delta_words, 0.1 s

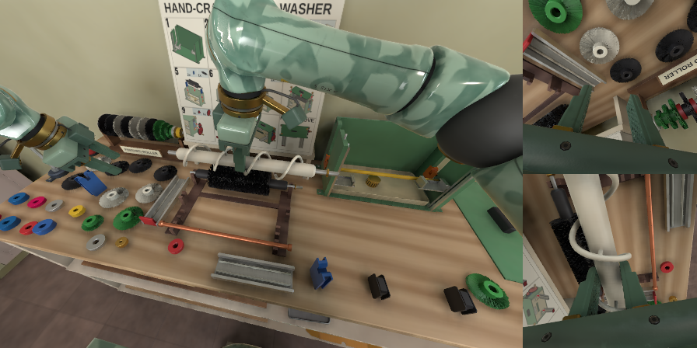R -40 238 279, -9 99 11, -19 9 -98, 25. L -390 304 347, 26 89 37, -45 -23 86, 45. Base. Head 11 45. Camera 456, 0 71 71, 100 0 0

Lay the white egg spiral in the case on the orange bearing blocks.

R right 33 up 45 near 1 tipaway 2 close 25 L left 40 down 4 away 1 ccw 7 tipright 5 B500500500
